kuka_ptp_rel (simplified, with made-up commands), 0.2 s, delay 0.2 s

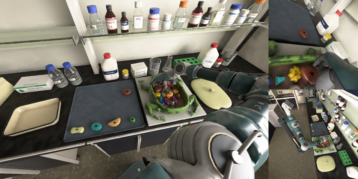R joints 104 104 -123 99 106 -40 -39, 391 -486 55, -1 -1 -100, 92 39 -1, 37, tips 15 11 125, 15 82 125, 6 44 72, -10 39 63, -21 39 56. Torso joints 684. Base. Head -38 49. Camera 112 -54 602, 51 -40 -76, -61 -79 0

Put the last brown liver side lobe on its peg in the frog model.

PTP_REL {A1 0.06, A2 1.04, A3 3.66, A4 1.36, A5 -1.34, A6 -3.52, A7 2.00}
GRIP(37.7)
SET_little({little_x 0.2, little_y 0.7, little_z 1.5})
